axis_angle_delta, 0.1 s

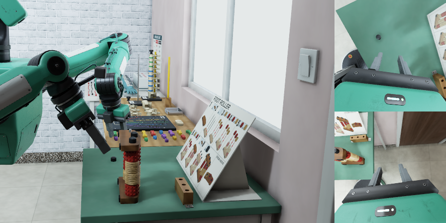R 412 -399 253, 54 13 -83, 25 -97 0, 49. L 418 141 131, 16 30 -94, 89 -46 0, 46. Camera 499 -1319 523, 6 98 -20, 100 -6 3

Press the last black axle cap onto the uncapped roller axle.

right position: 0.0 0.0 0.0; rotation: -0.89 0.45 -0.10 0.1
left position: -1.1 4.0 -3.6; rotation: 0.01 0.01 1.00 6.0
